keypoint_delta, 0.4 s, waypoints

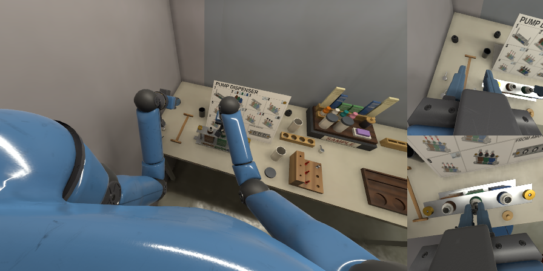R 111 657 457, 7 97 25, 95 1 -30, 12. L -141 531 515, 19 71 68, 96 0 -27, 38. Base. Head 18 58. Camera 1653, 0 85 53, 100 0 0

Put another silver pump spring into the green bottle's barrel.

R499526500505501498497500500 L500500500 B500500500 E499500
